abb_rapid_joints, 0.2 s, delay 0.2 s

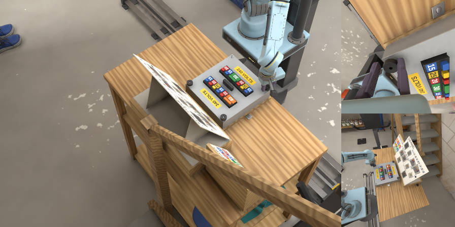R joints -66 28 -19 102 -5 60 129, 366 388 84, 1 1 -100, 97 -23 1, 36. Torso joints 452. Base. Camera 1253 1090 1613, -27 -47 -84, -81 59 -6
MoveAbsJ [-65.8,27.7,-19.1,102.2,-5.0,59.9,129.1], vmax, fine, tool0;
g_MoveTo 36.0;
Set_torso [452.0];
Set_base [0.0,0.0,0.0];

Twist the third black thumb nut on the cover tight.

MoveAbsJ [-57.7,28.1,-7.4,99.7,-12.0,60.6,91.3], vmax, fine, tool0;
Set_base [0.0,0.1,0.0];
